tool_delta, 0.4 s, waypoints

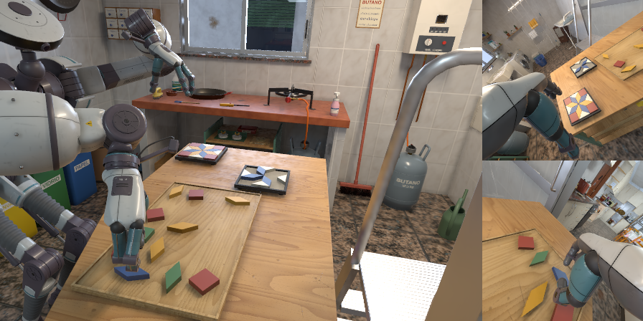R -186 400 462, 1 100 -4, 17 -5 -98, 20, tips 24 30 133, 26 86 136, 9 54 93. L -256 201 1145, 0 100 0, -97 0 22, 119, tips 22 14 152, 30 -130 154, 6 -130 154. Camera 445, 1 38 92, 100 -4 0

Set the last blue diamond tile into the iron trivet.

R494508514499499504501t500500500i500500500m500500500 L500500500500500500500
